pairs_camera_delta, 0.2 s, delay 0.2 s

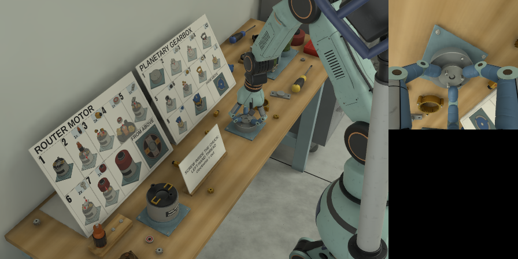R 179 -36 1641, -9 70 71, -83 -45 34, 38, tips 0 -30 132, 23 12 132, -22 12 132. Base. Camera 1086, 0 -75 -66

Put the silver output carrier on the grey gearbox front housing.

position x=+0 y=-2 z=-2 rotation rx=+0.0 ry=+0.1 rz=-0.1 grip=+7 thumb thumb_x=+0 thumb_y=-3 thumb_z=+3 index index_x=+3 index_y=+2 index_z=+0 middle middle_x=-3 middle_y=+2 middle_z=+0 | base forward=+0 left=+0 turn_left=+0.0
